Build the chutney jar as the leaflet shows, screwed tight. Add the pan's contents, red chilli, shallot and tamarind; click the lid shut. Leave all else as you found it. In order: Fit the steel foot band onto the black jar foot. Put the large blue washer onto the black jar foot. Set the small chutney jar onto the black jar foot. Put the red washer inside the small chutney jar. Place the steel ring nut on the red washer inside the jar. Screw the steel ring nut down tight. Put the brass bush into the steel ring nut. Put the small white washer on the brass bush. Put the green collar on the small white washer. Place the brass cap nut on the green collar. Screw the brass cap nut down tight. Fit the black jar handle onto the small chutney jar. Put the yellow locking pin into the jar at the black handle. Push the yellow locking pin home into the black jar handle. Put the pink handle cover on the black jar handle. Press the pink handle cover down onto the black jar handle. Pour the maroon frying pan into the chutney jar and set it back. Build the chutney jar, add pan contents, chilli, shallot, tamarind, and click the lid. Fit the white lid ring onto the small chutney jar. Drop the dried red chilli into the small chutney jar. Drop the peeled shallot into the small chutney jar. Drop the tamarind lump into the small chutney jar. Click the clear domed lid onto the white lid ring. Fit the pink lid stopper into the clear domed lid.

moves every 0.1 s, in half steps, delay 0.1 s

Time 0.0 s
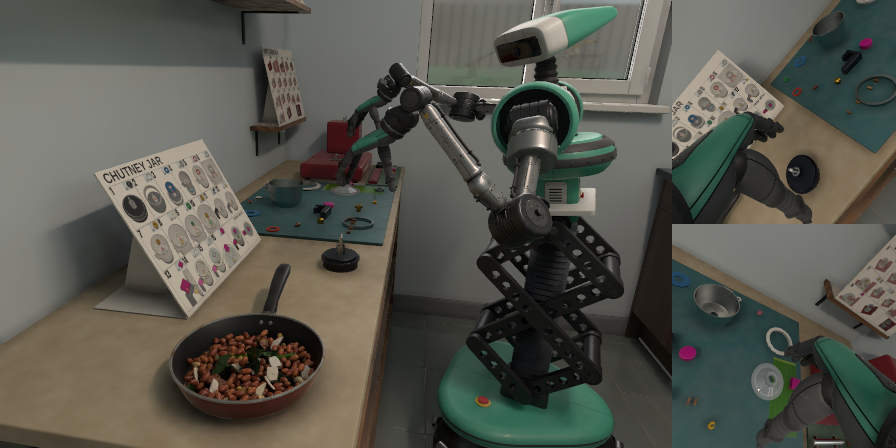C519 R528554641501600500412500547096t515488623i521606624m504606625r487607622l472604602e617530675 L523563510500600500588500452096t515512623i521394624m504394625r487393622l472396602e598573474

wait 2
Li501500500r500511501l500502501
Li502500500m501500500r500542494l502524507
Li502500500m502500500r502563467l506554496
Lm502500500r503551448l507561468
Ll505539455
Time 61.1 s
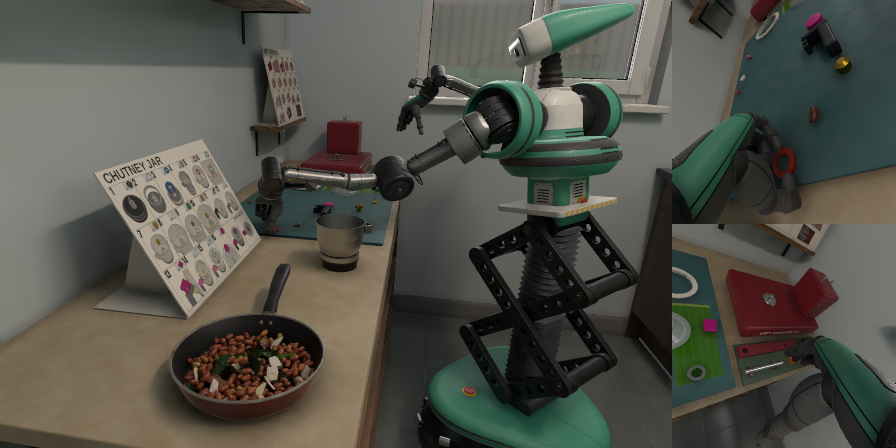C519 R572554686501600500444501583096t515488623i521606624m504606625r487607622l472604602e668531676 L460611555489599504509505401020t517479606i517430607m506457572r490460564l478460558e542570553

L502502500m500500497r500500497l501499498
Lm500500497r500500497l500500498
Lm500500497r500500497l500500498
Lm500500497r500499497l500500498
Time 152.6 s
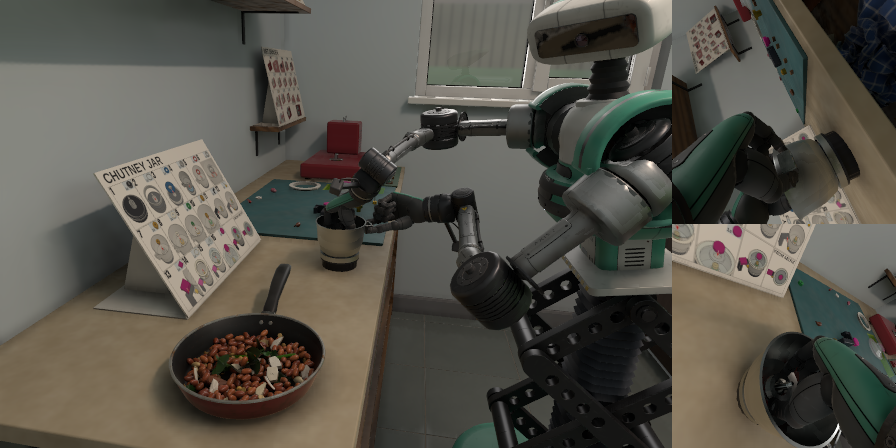C519 R506598503505600504432501573018t516524624i515569625m507545562r490543556l478541551e570536553 L524589507408532476526500403012t515472624i515435625m507455563r490457556l478459551e564582412

hold
Rt499514497i502486497
R502502502t500505499i501495499
R502504502502500498500t500499500i500501500
Rt500499500i500501500
Rt500499500i500502500
Rt500498500i500502500
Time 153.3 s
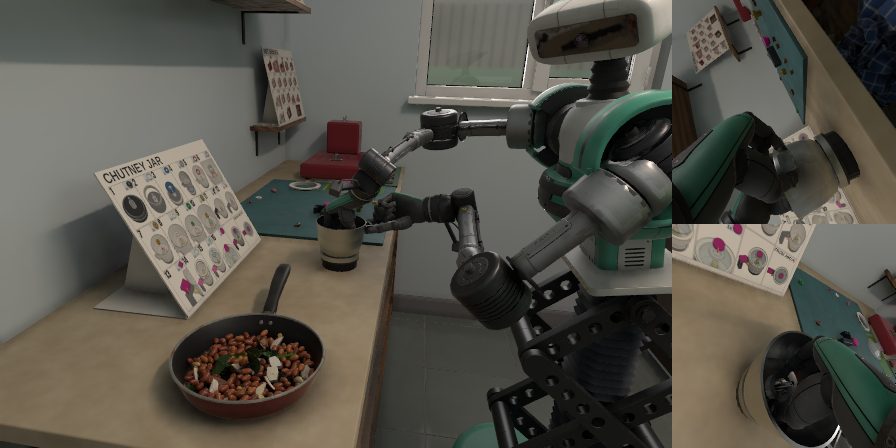C519 R507598503506600505432501573021t516522625i515571625m507545562r490543556l478541551e569536552 L524589507408532476526500403012t515472624i515435625m507455563r490457556l478459551e564582412

Rt500496500i500505500m500500501r500500501l500500501
Ri500504500m500499505r500499502l500499503
Ri500502500m500498507r500498506l500498504
Rm500498507r500499504l501498508
R500500502500496500500t499500500m500500506l500499507
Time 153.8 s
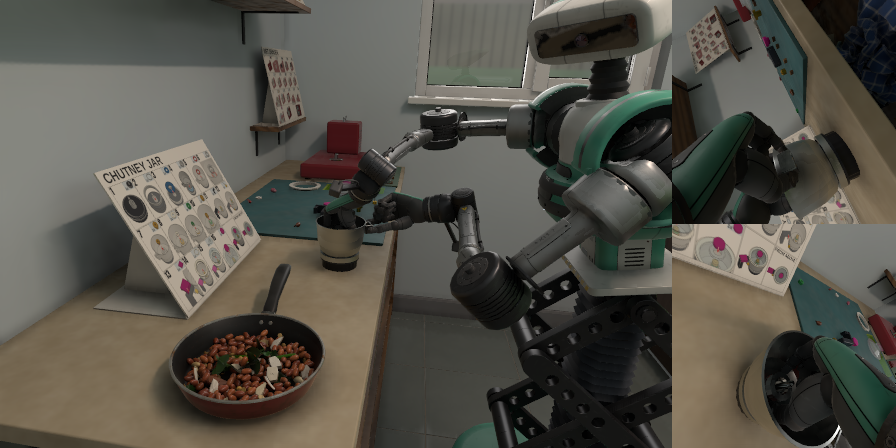C519 R507599503506600505432501573026t516518625i515576625m507544567r490542559l478540553e569537552 L524589507408532476526500403012t515472624i515435625m507455563r490457556l478459551e564582412

R502500502500472500500m500500505r500498503l500500507
R502502502502444500500r500498503l500500506
R502502504502418500500r500499503e537484561
R502502504500400498500m499500502
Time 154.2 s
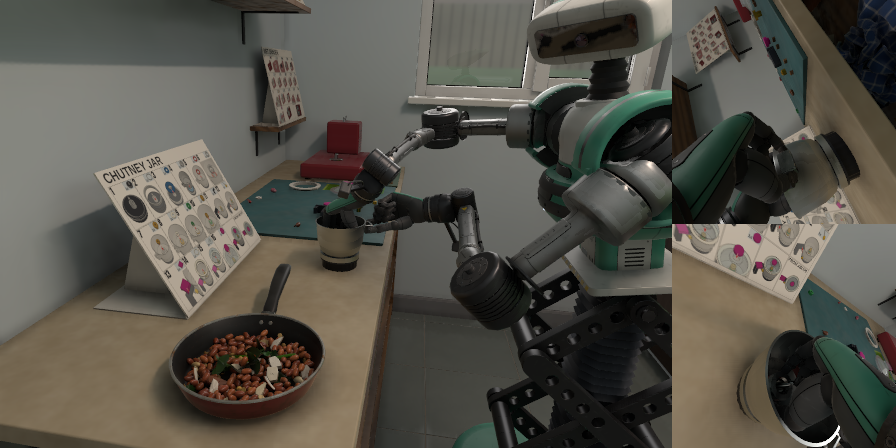C519 R507599503505600507418500558026t515518625i515576625m507543573r490540564l479538561e571536556 L524589507408532476525500403012t514472624i515435625m507455563r490457556l478459551e564582412

R502502502498392498500r500501501l500501501e556486572
R502502502496392498500
R502502502496400498500t500499500m500501502l499501500
R504502502496408498500l499501499e533480531
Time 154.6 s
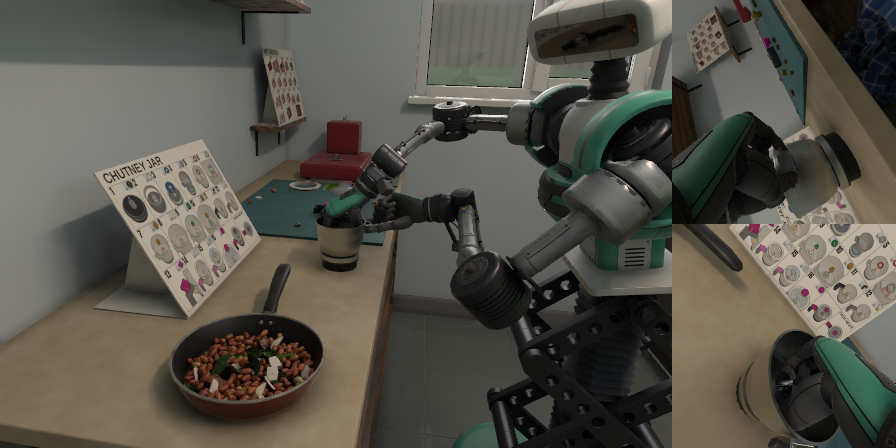C519 R507599503500600510401502487025t515519625i515576626m506543574r490540566l479539563e581533569 L524589507408532476525500403012t514472624i515435625m507455563r490457556l478459551e564582412

R502502502496414498500
R500500502496418500500t500498500
R500500502496420500500t500497500l500500499
R500500502496420500500
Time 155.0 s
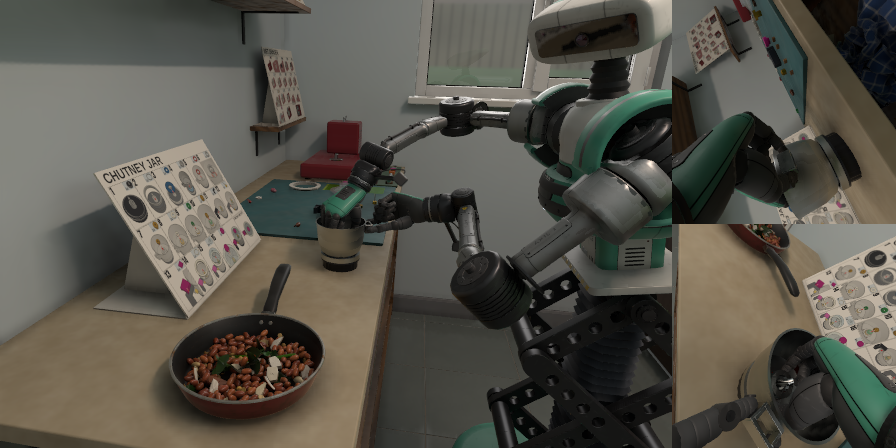C519 R507599503496600508428502431025t515520625i515576625m506544575r490540566l479539562e586530573 L524589507408532476526500403012t514472624i515435625m507455563r490457556l478459551e564582412

R500498502496416500500e487552483
R502498502496412500500t500497500l500500499
R502500502496404498500t499497499
R500500502498394498500
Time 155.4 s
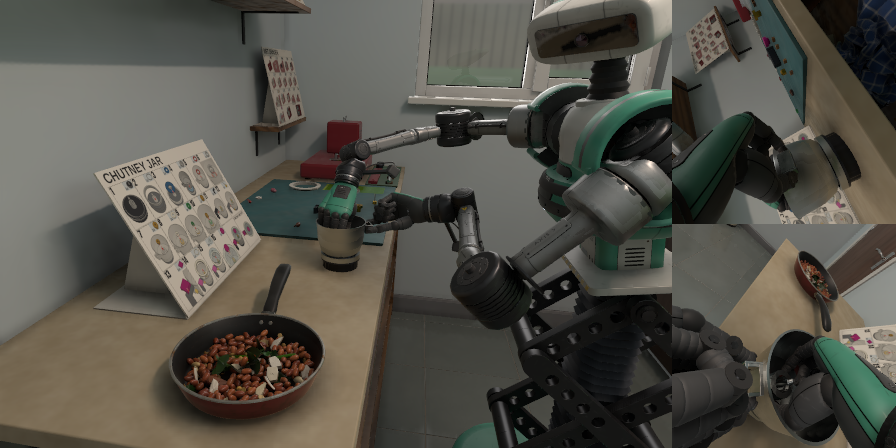C519 R507599503493600504479502402026t515519625i515576626m506544575r490540566l479539561e583538570 L525589507408532476526500403012t514472624i515435625m507455563r490457556l478459551e564582412

R500500502498392498500
R500500502498394498500
R500502504498406498500t500498500m501500500e446486402
R500500504498424498500
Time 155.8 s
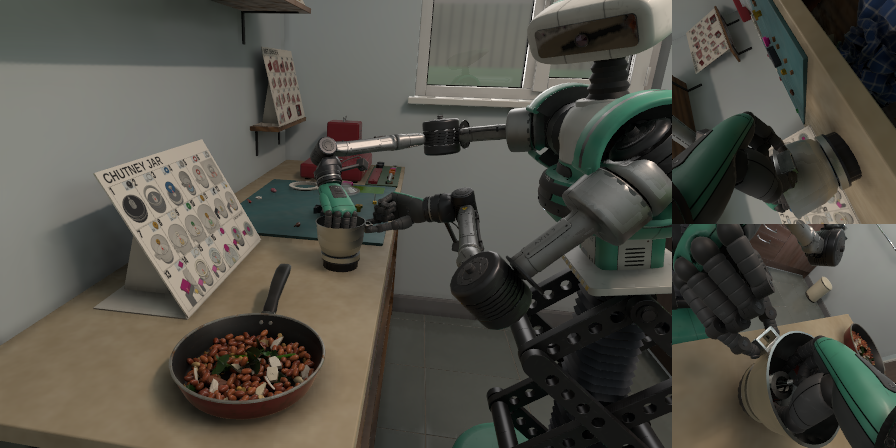C519 R507599503494600497552501415027t515518624i515576626m506544575r490540566l479539560e570542553 L524589507408532476526500403012t513472624i515435625m507455563r490457556l478459551e564582412

R500500504500458500500
R500500504500486500500t500499501m500499500
hold
R498502504
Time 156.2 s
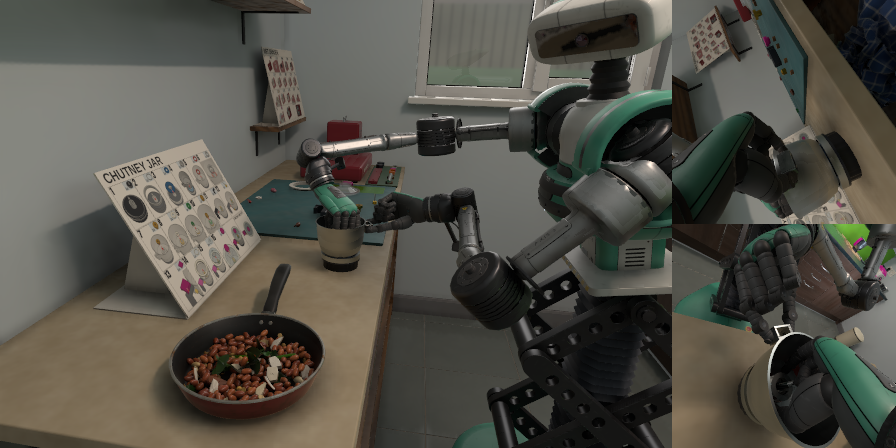C519 R507599503495600494578500438027t515517624i515576625m507544574r490540566l479539560e565539542 L524589507408532476526500403012t514472624i515435625m507455563r490457556l478459551e564582412

R498502502
Rm499500501
Rt500501500
R500502500
hold
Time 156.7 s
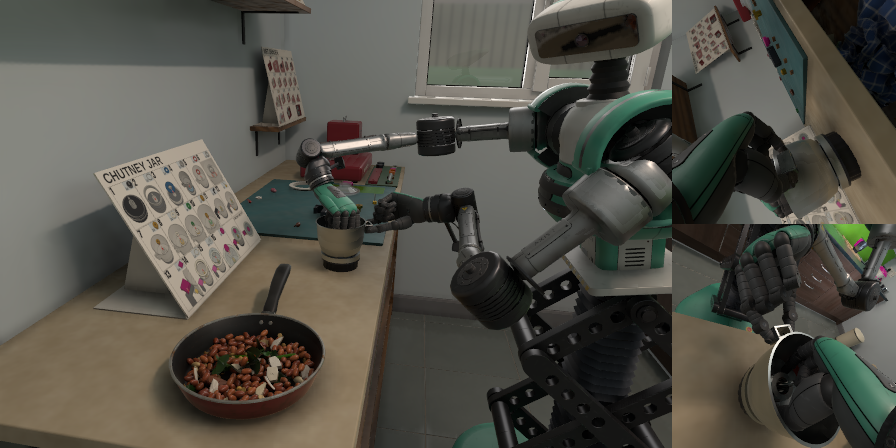C519 R507599503495600494578500438027t515517625i515576625m506543574r490540566l479539560e565539541 L524589507408532476526500403012t514472624i515435625m507455563r490457556l478459551e564582412

R500500500
Rt500500499
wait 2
R498500500t500503500i500496500
Ri500495500
R500500498t500504501i500495500
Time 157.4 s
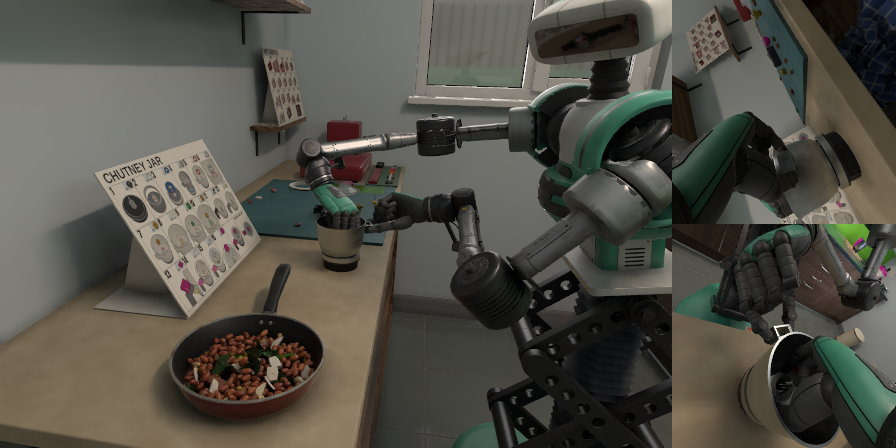C519 R507599503495600494578500438024t515520624i515575626m506543574r490540566l479539560e565539541 L524589507408532476526500403012t514472624i515435625m507455563r490457556l478459551e564582412

Rt500503501i500499500
Rt500504500
Rt500502500
Rt500506499i500492499m500500499l500500499
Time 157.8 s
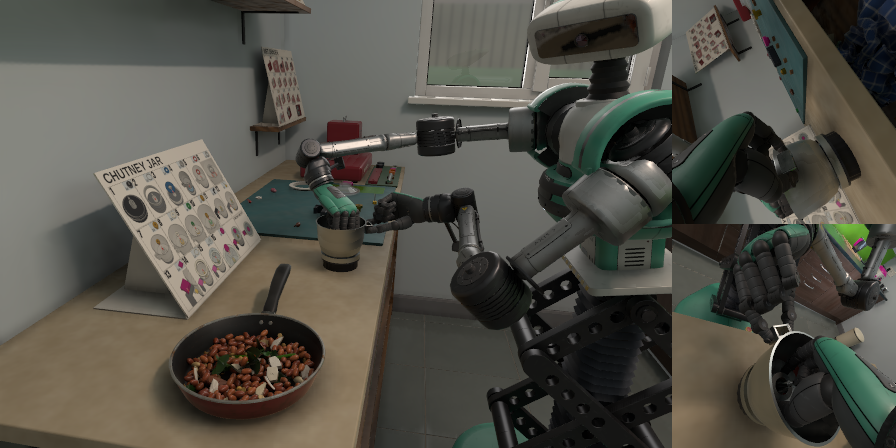C519 R507599503495600494578500438019t515524625i515572626m506543574r490540566l478539560e565540541 L524589507408532475526500403012t515472624i515435625m507455563r490457556l478459551e564582412

Rt501510498i501488498m500500497r500500497l501500497
Rt501509498i501490498
Rm500500497
R500498500500506500500t500509498i501491498m500500497r500500497l501500497
R502500500500532500500t500510498m500500497
R502502498500562500500m500500497r499500497e530502574
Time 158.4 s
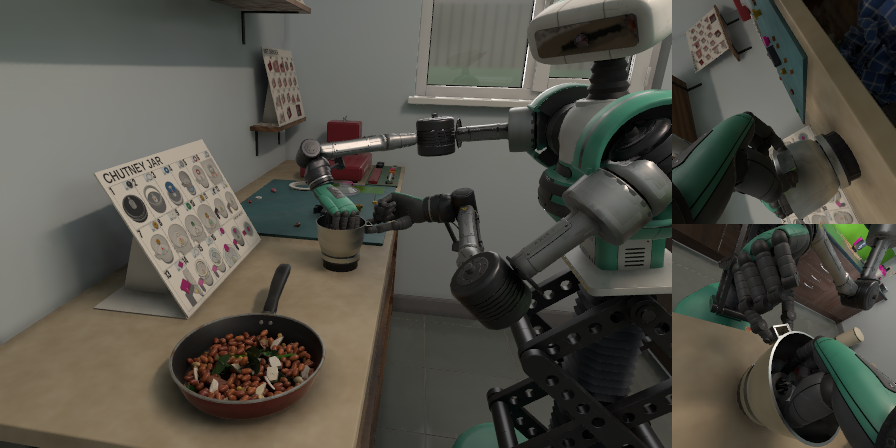C519 R507599503496600494577500437017t515524625i515571625m506543570r491540562l479539557e565540542 L524589507408532475526500403012t515472624i515435625m507455563r490457556l478459551e564582412

R502500500500586500500t502511497i501490498m500500497r499500497l500500498
R502500500500602500500t502513497i501488498m500500497l500500498
R502502500500608500500t503515496i502486497m500500497r500501497l500500498e566494593
R502502500498606502500t503516496i502484496m501500497l500501498
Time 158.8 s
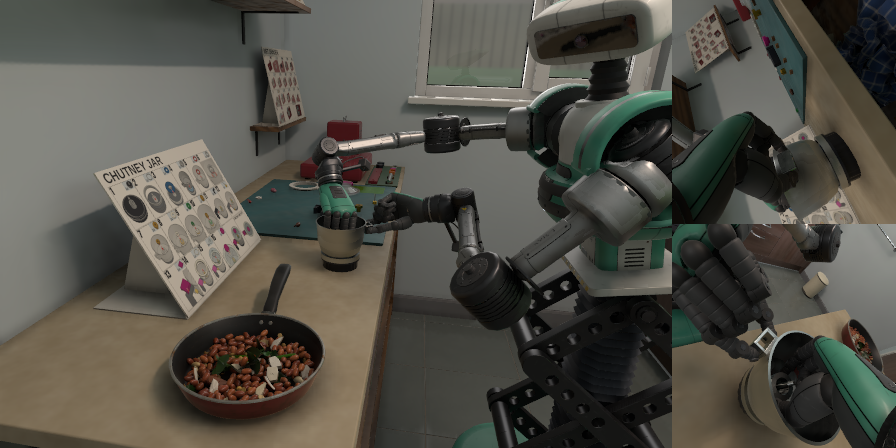C519 R507599503493600499531501405017t514525624i515571625m506543566r490540559l479540554e574540559 L524589507408532475526500403012t515472624i515435625m507455563r490457556l478459551e564582412

R502502500498598502500t503517496i502483496m500501498
R502502498498592500500r500501499
R500502500500586500500m500501499r500501499l500501499e524462526
R500502500500580502500
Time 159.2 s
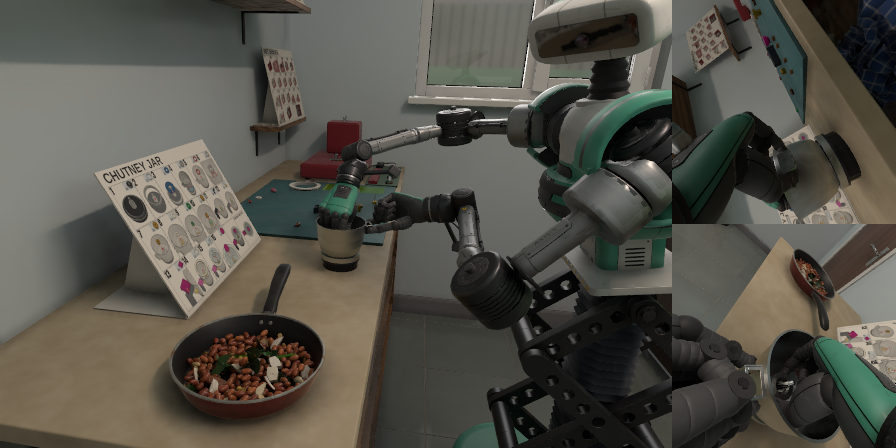C519 R507599502494600503460501408017t514525624i515570625m506544564r490541557l479540552e585536572 L524589507408532475526500403012t515472624i515435625m507455563r490457556l478459551e564582412

R500504500500578502500e507484507
R500504500500580500500m500501500r499502499l500501500
R500504500502584500500
R498504500502588500500
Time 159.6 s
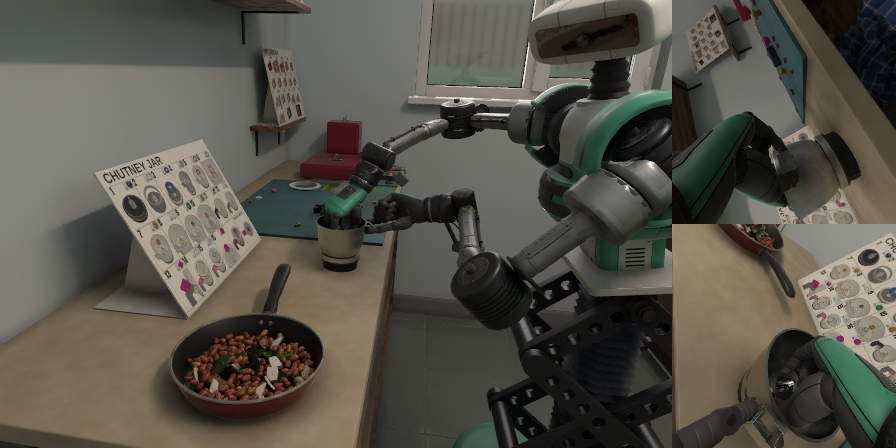C519 R507599502496600506416500445017t515525624i515571625m506545563r490542556l478541551e586532574 L525589506408532475526500403012t515472624i515435625m507455563r490457556l478459551e564582412

R498504502502598500500
R498502502502606500500e452510448
R498502502502608502500
R498502502502604500500
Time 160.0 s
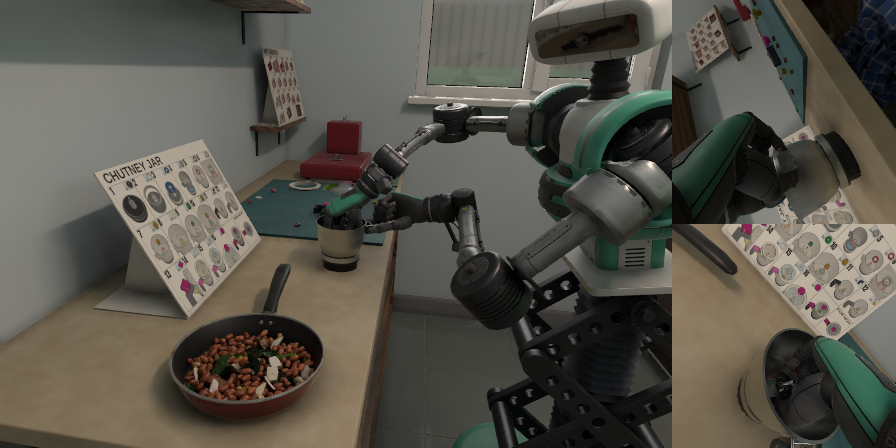C519 R507599502501600507401500511017t515525624i515570625m506545563r489543556l478542551e579534567 L524589507408532475526500403012t515472624i515435625m507455563r490457556l478459551e564582412

R500502502502592500500e454514429
R500502502504570498500
R502502502502536498500
hold
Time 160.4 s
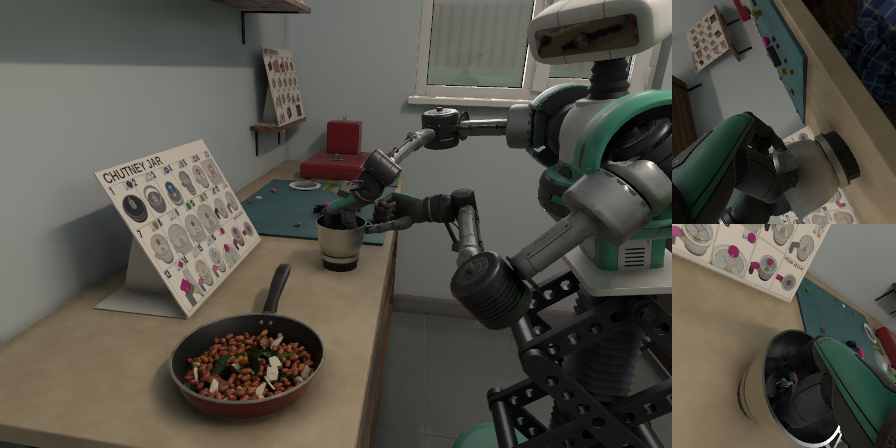C519 R507599502505600505428500569018t515525624i515570625m506545563r489543556l478542551e570537553 L524589507408532476526500403012t515472624i515435625m507455563r490457556l478459551e564582412

R502502502
R502502500502500500500
hold
hold
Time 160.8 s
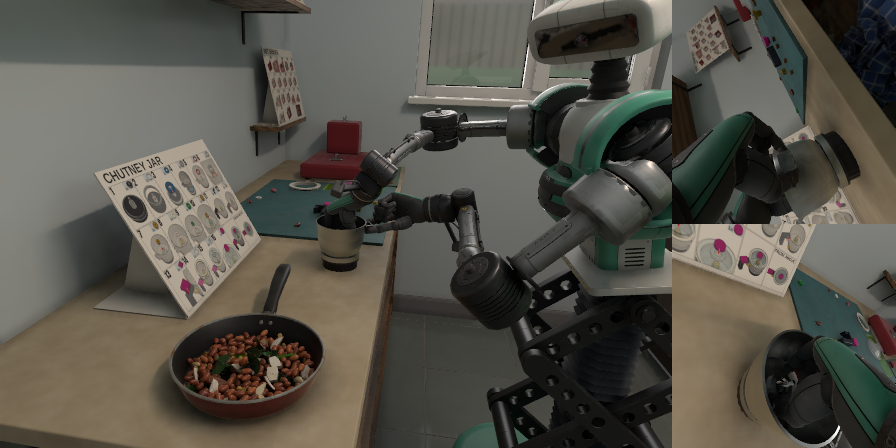C519 R507599502505600505431499573018t515525624i515570625m506545563r489543556l478542551e569537552 L524589507408532476526500403012t515472624i515435625m507455563r490457556l478459551e564582412

R502502502500500498500t502511498i501490498
Rt500502500i500498500
Rt500499500i500501500
Rt500499500i500502500
R500502500t500498500i500502500
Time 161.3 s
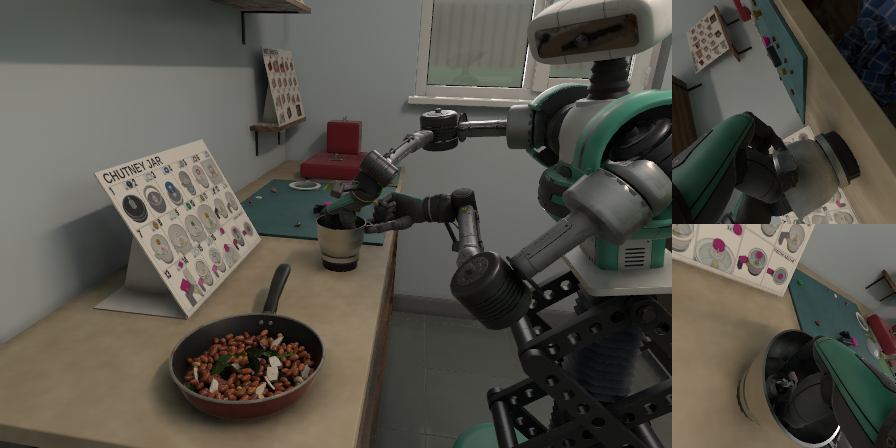C519 R507599502505600505432499573020t515523625i515571626m506545563r489543556l478542551e569537552 L524589507408532476526500403012t515472624i515435625m507455563r490457556l478459551e564582412

R500500500t500498500i500502500
Rt500495500i500505500m500499503r500498502l500499502
Ri500505500m500499506r500499504l500498503
Rr500498507l501497507
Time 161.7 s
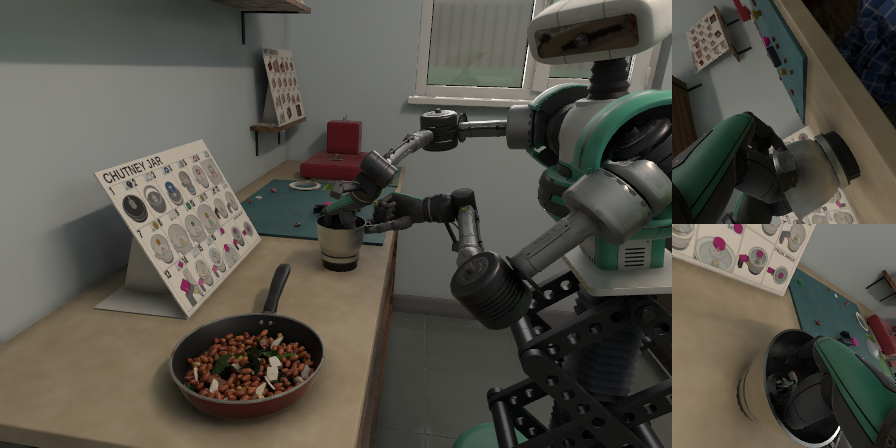C519 R507599502506600506432500573024t515521625i515574626m506545564r490543556l478542551e569537552 L524589507408532476526500403012t515472624i515435625m507455563r490457556l478459551e564582412

Rt500499500i500499500m500500506
R500498500500488500500m500500505r500500504l501498507
R502498502500460500500m500499505r500500502l501500506
R502500502500432498500r500500502l500501506e530484554
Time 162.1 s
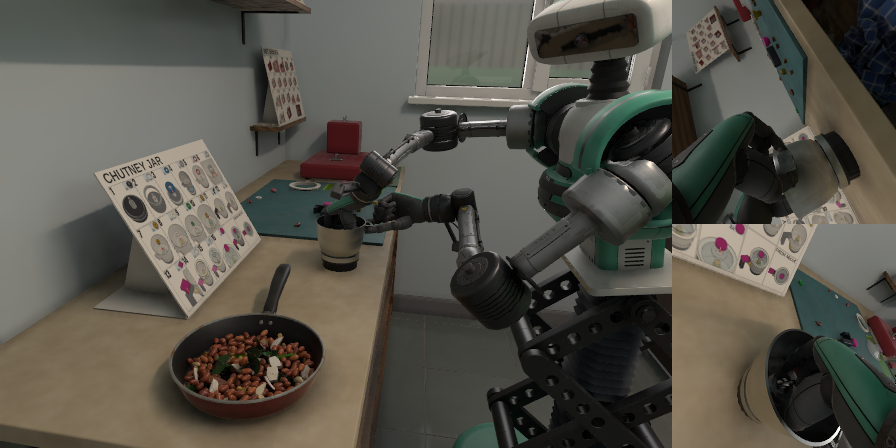C519 R507599502505600506429500571027t515518625i515576626m506544571r490541563l479538558e570537552 L524589507408532476526500403012t515472624i515435625m507455563r490457556l478459551e564582412

R502502502498410498500l500501504
R502502500498396498500m500500502r500499501l500501503
R502502500498392498500l500501501e556486570
R502502500498394500500m499501502
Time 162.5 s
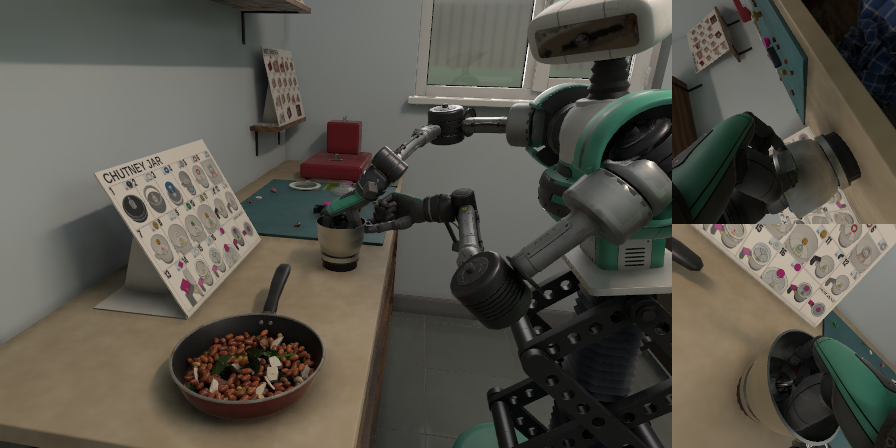C519 R507599502502600509402501519025t515519625i515575626m506543573r490541565l479538563e577535565 L525589507408532476525500403012t514472624i515435625m507455563r490457556l478459551e564582412

R504502500496402500500m499501502e539484539
R504502500496408498500t500499499l500501500
R502500502496414500500t499498499m500501502l500501499e517488515
R502500502496420500500l500501500
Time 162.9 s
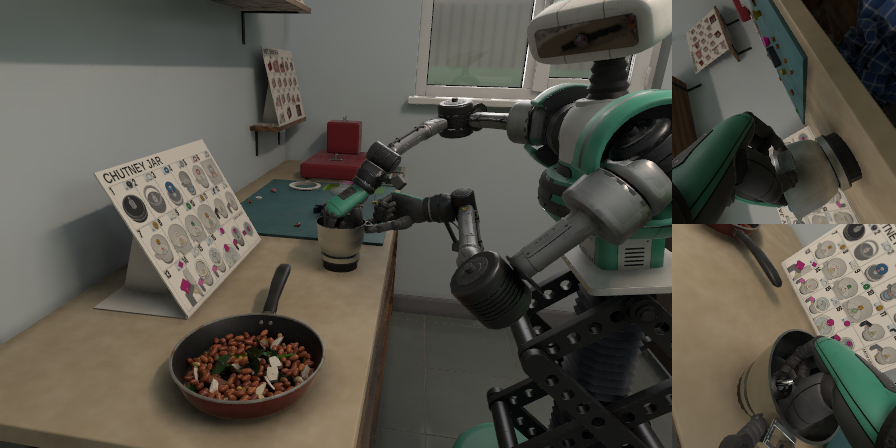C519 R507599502497600508414502449025t516520625i515575626m506543574r490540566l479539563e585531573 L524589507408532476526500403012t514472624i515435625m507455563r490457556l478459551e564582412

R502500502496422500500l500500499
R500500502496418500500t499497500l500500499e493544491
R500500502496414500500t499497500e484558479
R502502502496408500500m501500501l500500499
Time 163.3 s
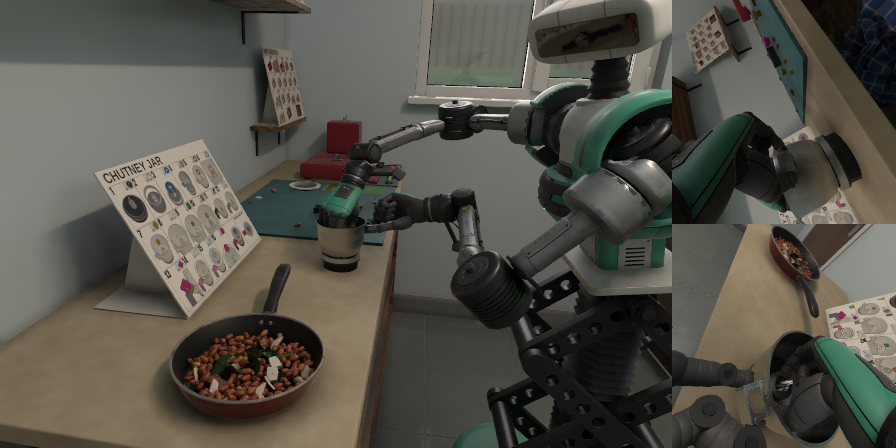C519 R507598502494600505455502410026t515519624i515576626m506544575r490540566l479540562e585534572 L525589507408532476526500403012t514472624i515435625m507455563r490457556l478459551e564581412

R502502502498400500500t500497500l500500499
R500500502498394500500
R500502502498390498500m500499500l500499499
R500502502498398498500e440492401
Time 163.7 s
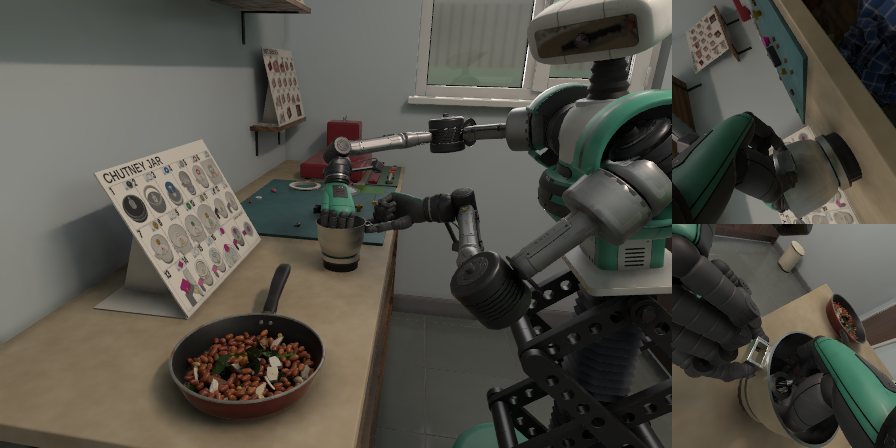C519 R507598503492600499524501403027t515518624i515575626m507544575r490540566l478540561e576542561 L524589507408532476526500403012t514472624i515435625m507455563r490457556l478459551e564582412

R500500502498412498500
R500500504500438500500t500499501
R500500502500470500500
Rt501500501
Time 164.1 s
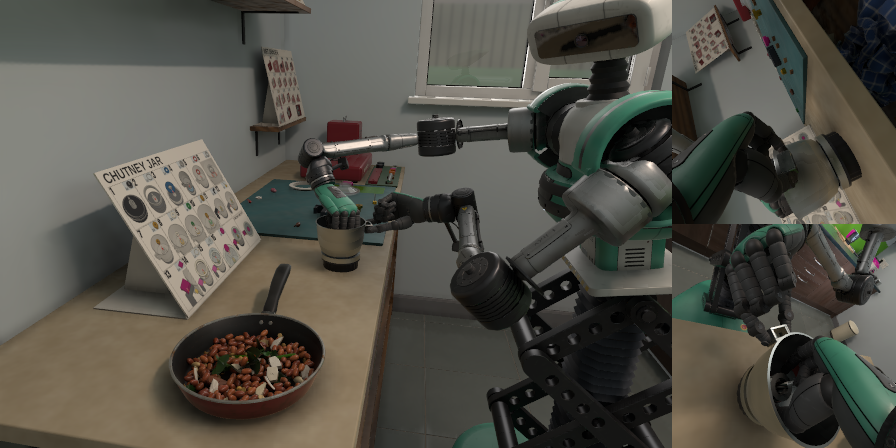C519 R507599502495600494577500436028t515516624i515575626m507543575r490540566l478539560e566540543 L524589506408532476526500403012t514472624i515435625m507455563r490457556l478459551e564582412

Rt501501500m499500500
hold
Rt500502500i500499500
Rt500506500i500494500
hold
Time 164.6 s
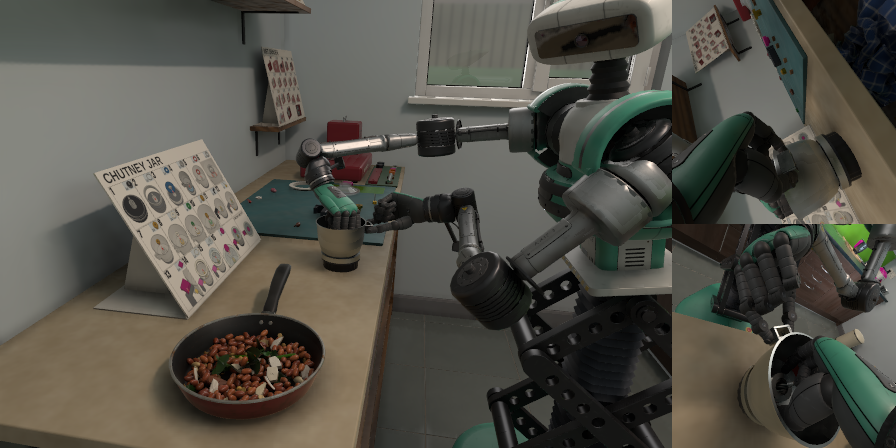C519 R507599502495600494579500438027t515517625i515575626m506543575r490540566l478539560e565540541 L524589506408532475526500403012t514472624i515435625m507455563r490457556l478459551e564582412

Rt500506500i500494500
Rt500506499i500499499
Rt500501499i500497499
Rt500512497i501485497m501500498r500500499l501501498
Rt502523493i503474492m501500497r500500497
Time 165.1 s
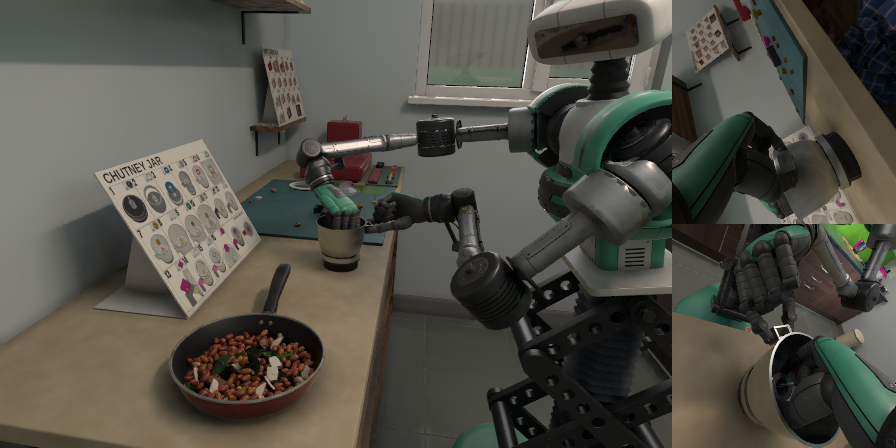C519 R507599503495600494579500438019t515523625i515572625m506543574r490540566l478539560e565540541 L524589507408532475526500403012t515472624i515435625m507455563r490457556l478459551e564582412

Rt502527492i504472491m500500497l501501497
Rt502522494i503478493m500500497r500500497
Rt501514497i501486497m500500497r500500497l501500498
R500500498m500500497l500500498
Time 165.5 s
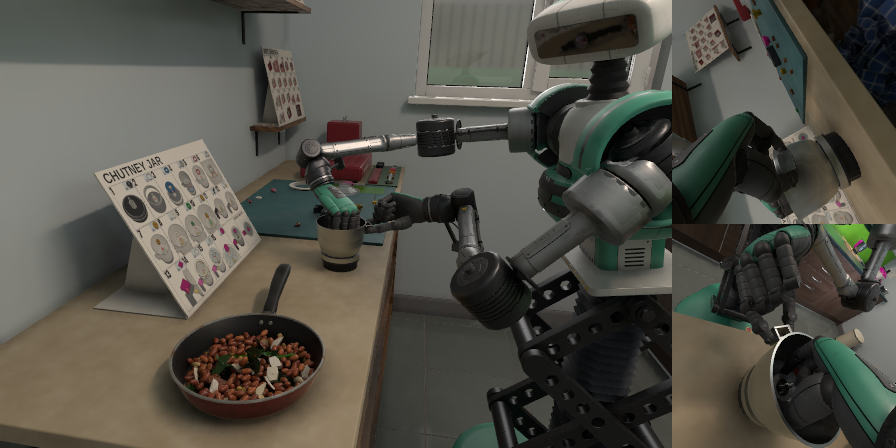C519 R507599503496600494579500438017t515524624i516569625m506543571r490540563l479540557e565540542 L524589507408532475526500403012t515472624i515435625m507455563r490457556l478459551e564582412

Rm500500497r500500497l500500498
R500500498500514500500m500500497l500500498e505494518
R500500498500538500500t501517496i502482495m500500497r500501497l500501498
R502500500500562500500t502520495i503479494m500500497l500501498
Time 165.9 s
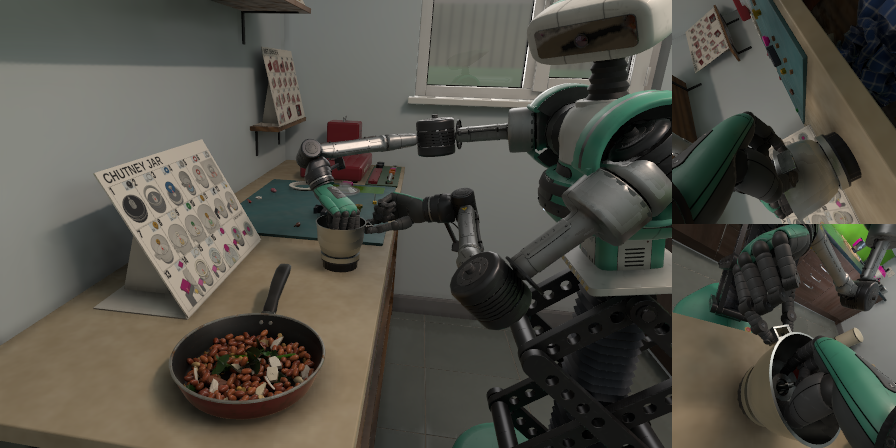C519 R507599502495600494577500436017t515524624i515570626m506543567r490540559l479540554e566540543 L524589507408532475526500403012t515472624i515435625m507455563r490457556l478459551e564582412

R502502500500578500500t502523493i503476492r500501498l500501498
R502502500500584500500t503526492i504473491m500501498r500501498l500501498e551500584
R500502500500586502500t503529490i504471489
R500502500500588502500t503531489i504470488m500501499r500502499
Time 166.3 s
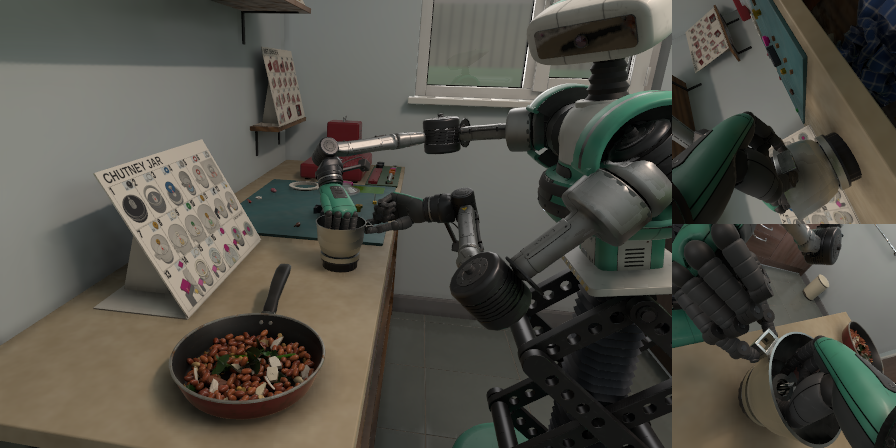C519 R507599502493600498534500406017t515525624i515569625m506544564r490541557l478541552e574540559 L524589507408532475526500403012t515472624i515435625m507455563r490457556l478459551e564582412

R500502500498588500500
R500502500498586500500e542474547
R500502502500584502500
R500502502502582502500
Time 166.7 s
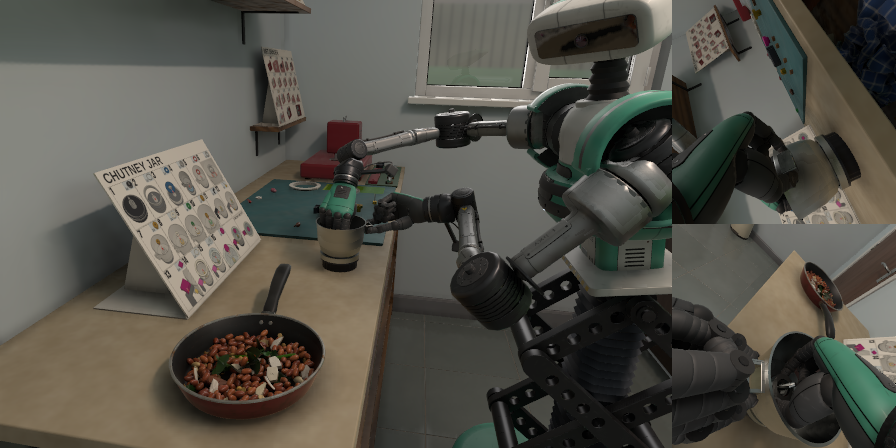C519 R507599502493600502472500404017t515525624i514569625m506545563r490543556l478542551e583537571 L524589507408532475526500403012t515472624i515435625m507455563r490457556l478459551e564582412

R500504502500578500500
R500504502500578500500e504498504
R498504502502582500500
R498504502502586502500
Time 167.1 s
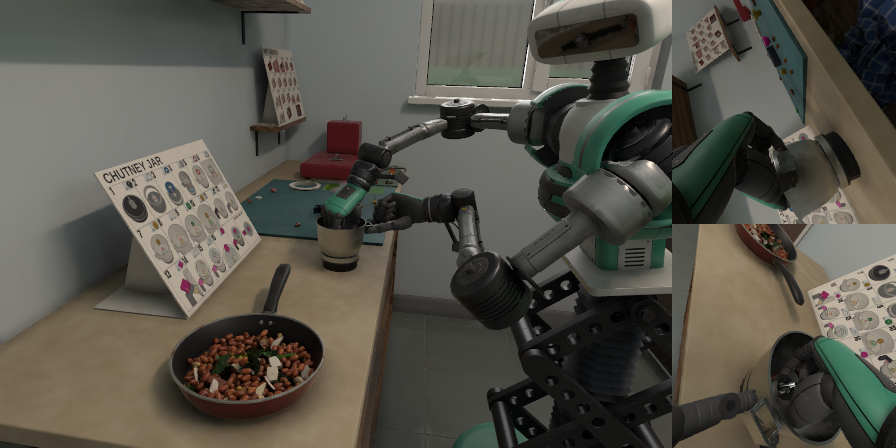C519 R507599502496600505424500435016t514525624i515570625m506545563r490543556l478542551e586532574 L524589507408532476526500403012t515472624i515435625m507455563r490457556l478459551e564582412

R498504502504588502500
R498504504504588500500
R498504504504588500500t505529490
R498504504504588500500e453510446
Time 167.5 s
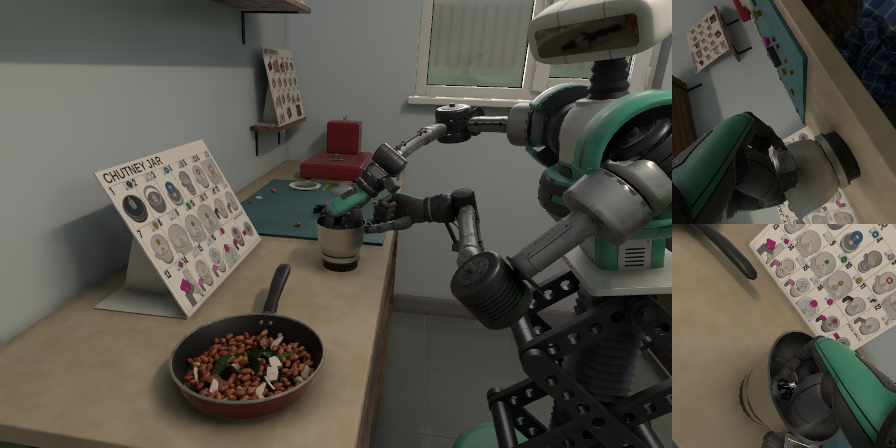C519 R507599502500600507400500491016t514526624i515570625m506545563r490543556l478542551e582535570 L525589507408532476526500403012t515472624i515435625m507455563r490457556l478459551e564582412

R498504504504588500500
R500504504504586500500e455506435
R500502504504576500500
R502502504504560500500e472504452
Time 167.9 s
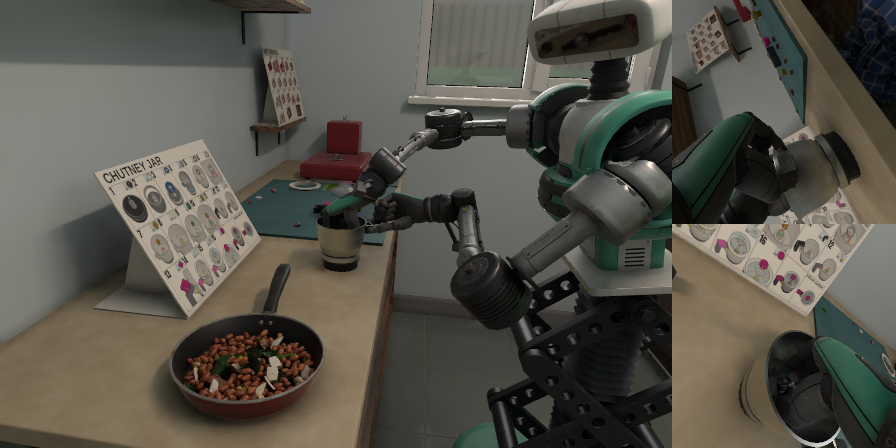C519 R507599502504600506414500552017t516525624i515570625m506545563r490543556l478542551e573537558 L525589507408532476526500403012t515472624i515435625m507455563r490457556l478459551e564582412

R502502502502532498500
R502502502502512498500
hold
hold
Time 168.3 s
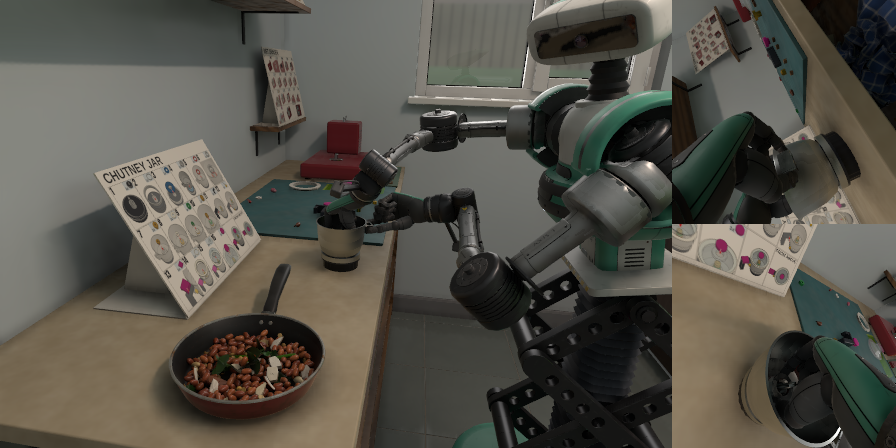C519 R507599502505600505432500573017t516525624i515569625m506545563r490543556l478542551e569538552 L525589507408532476526500403012t514472624i515435625m507455563r490457556l478459551e564582412

Rt502520494i503479494
Rt500505499i500495499
Rt500499500i500501500
Rt500499500i500501500
Rt500498500i500501500
Rt500498500i500502500
